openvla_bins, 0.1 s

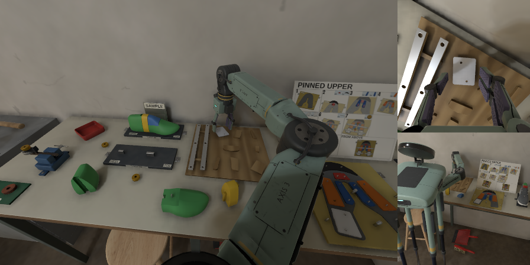R 110 -28 731, 0 77 63, 93 -23 29, 66. Base. Camera 490, 0 -77 -63

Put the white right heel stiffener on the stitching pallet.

128 130 129 128 128 128 140 128 128 128
